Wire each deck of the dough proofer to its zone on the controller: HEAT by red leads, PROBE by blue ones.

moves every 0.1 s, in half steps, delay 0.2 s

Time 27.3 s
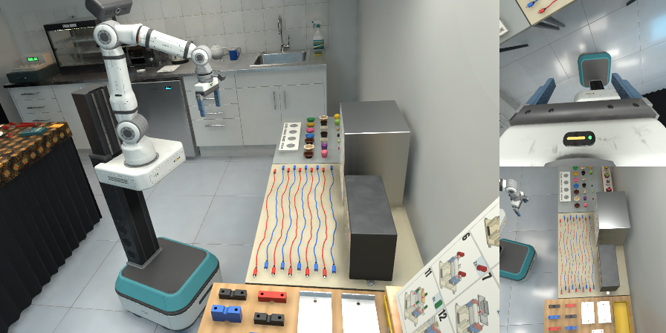C529 R441632617501600500454500411110e353546626

hold
B502500500
B508500500
B515500500
B522500500
B529500500
B536500500
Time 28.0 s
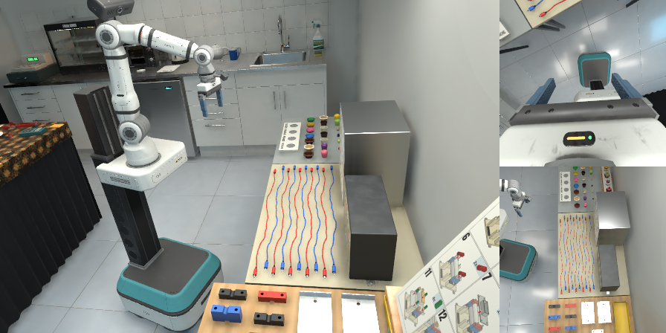C529 R445632615501600500454500411110e355546624

B542500500
B546500500
B549500500
B551500500
B552500500
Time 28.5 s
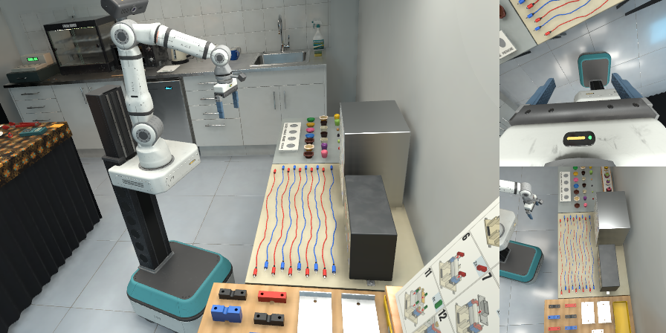C529 R464632606501600500454500411110e373546615

B551500500
B549500500
B546500500
B542500500
B537500500
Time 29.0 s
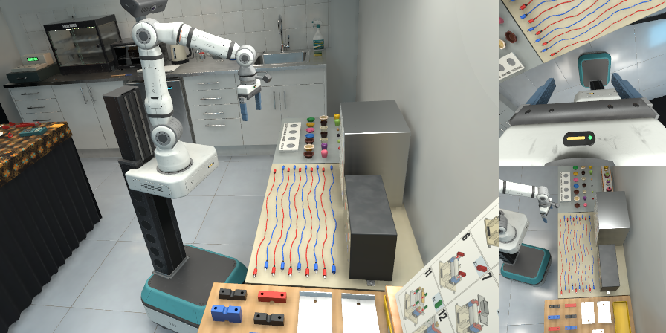C529 R488632593501600500454500411110e397546603

B531500500
B524500500
B517500500
B509500500
hold
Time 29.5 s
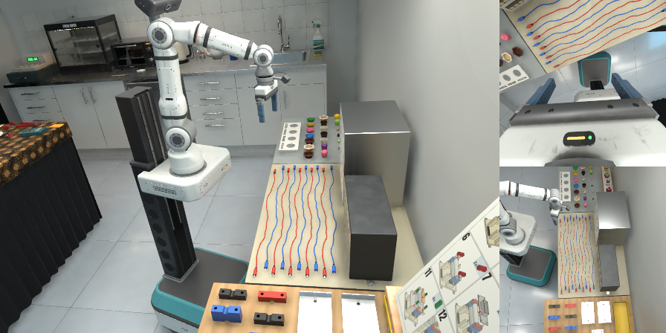C529 R503632586501600500454500411110e413546595

hold
hold
hold
R502498488500502498473
R503498474498506496460
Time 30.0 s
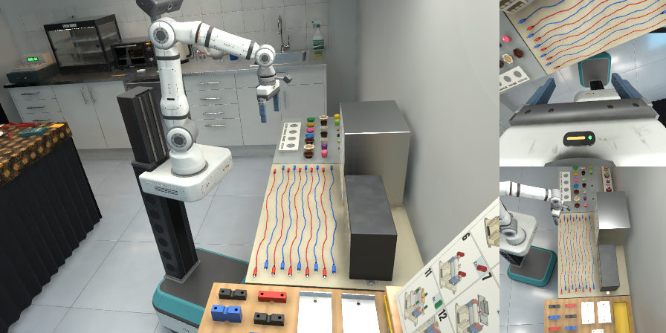C529 R504632585501600500454500411110e415546594

R508496452496510494460
R513496432492514490460
R518494413491518486460
R518492399491522486460
R520490391489522486460
